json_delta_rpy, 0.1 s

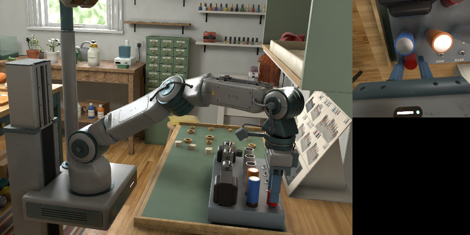R 650 -289 85, 1 0 -100, -4 100 0, 31. Base. Camera 545 -1118 496, -16 95 -28, 98 17 4

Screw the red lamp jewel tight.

{"arm": {"position": {"x": -0.7, "y": 0.1, "z": -0.6}, "rotation": {"roll": 0.0, "pitch": 0.0, "yaw": 12.3}}}
